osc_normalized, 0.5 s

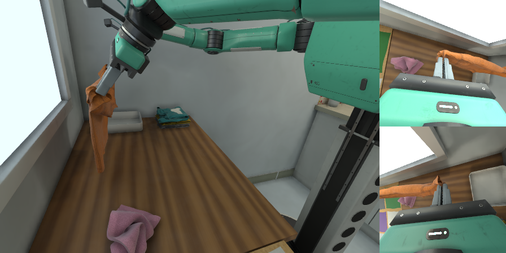R 857 -347 1122, 51 29 -81, 14 -96 -25, 3. L 802 29 1126, 58 -14 -81, 14 -95 26, 4. Base. Camera 697 457 1227, -21 -89 -41, -98 19 8

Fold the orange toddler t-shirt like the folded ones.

[0.030, -0.002, -0.326, -0.001, 0.018, 0.001, 1.00, 0.033, 0.011, -0.327, 0.003, 0.011, 0.000, 0.92, 0.000, 0.000, 0.000]
